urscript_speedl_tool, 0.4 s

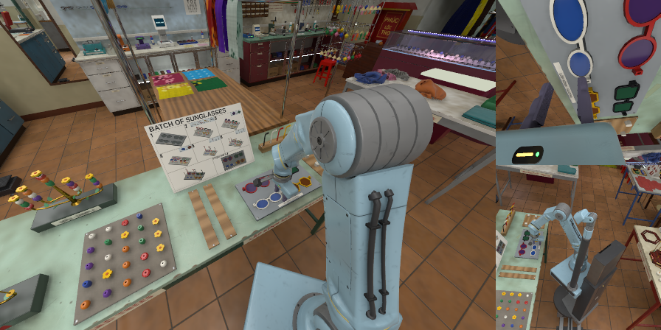R 121 553 392, 0 100 1, -49 -1 87, 40. Base. Head 15 46. Camera 615, 0 72 70, 100 0 0

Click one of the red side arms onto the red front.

speedl(in_tool([-0.012, 0.013, -0.004, -0.01, 0.02, 0.09]), a=5)
rq_move(113)
set_base([0.000, 0.000, 0.000])
set_head([0.00, 0.00])
